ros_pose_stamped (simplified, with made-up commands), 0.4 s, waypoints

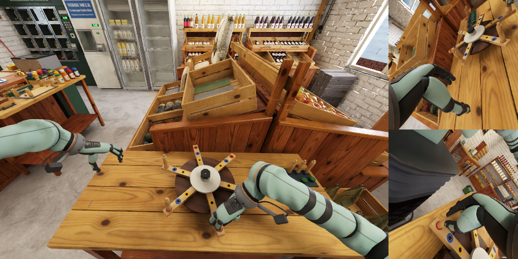R 300 -78 928, 2 8 -100, -34 94 7, 7, tips 13 32 104, 19 51 106, 3 53 107. L 452 304 1012, 0 0 -100, -63 77 0, 58, tips 13 -3 105, 18 -75 105, 3 -75 105. Base. Head 1 32. Camera 132 2 1413, 79 1 -61, 1 -100 0
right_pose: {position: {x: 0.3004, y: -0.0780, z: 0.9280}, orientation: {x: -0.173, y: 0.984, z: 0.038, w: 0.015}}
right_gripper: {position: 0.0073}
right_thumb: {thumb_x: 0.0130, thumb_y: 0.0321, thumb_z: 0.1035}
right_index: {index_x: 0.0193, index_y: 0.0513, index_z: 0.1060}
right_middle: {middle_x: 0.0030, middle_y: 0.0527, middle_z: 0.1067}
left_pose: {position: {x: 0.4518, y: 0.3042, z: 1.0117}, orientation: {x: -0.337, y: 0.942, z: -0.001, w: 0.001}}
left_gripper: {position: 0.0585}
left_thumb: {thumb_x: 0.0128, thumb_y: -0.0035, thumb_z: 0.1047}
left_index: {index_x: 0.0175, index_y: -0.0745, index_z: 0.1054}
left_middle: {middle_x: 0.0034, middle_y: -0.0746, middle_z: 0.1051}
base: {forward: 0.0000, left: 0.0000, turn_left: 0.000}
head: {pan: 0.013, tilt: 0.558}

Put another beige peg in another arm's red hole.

right_pose: {position: {x: 0.3025, y: -0.0780, z: 0.9321}, orientation: {x: -0.174, y: 0.984, z: 0.037, w: 0.015}}
right_gripper: {position: 0.0136}
right_thumb: {thumb_x: 0.0128, thumb_y: 0.0292, thumb_z: 0.1037}
right_index: {index_x: 0.0193, index_y: 0.0550, index_z: 0.1062}
right_middle: {middle_x: 0.0029, middle_y: 0.0561, middle_z: 0.1069}
left_pose: {position: {x: 0.4522, y: 0.3042, z: 1.0116}, orientation: {x: -0.337, y: 0.942, z: -0.001, w: 0.001}}
left_gripper: {position: 0.0590}
left_thumb: {thumb_x: 0.0130, thumb_y: -0.0035, thumb_z: 0.1048}
left_index: {index_x: 0.0175, index_y: -0.0747, index_z: 0.1054}
left_middle: {middle_x: 0.0031, middle_y: -0.0744, middle_z: 0.1057}
base: {forward: 0.0000, left: -0.0001, turn_left: 0.000}
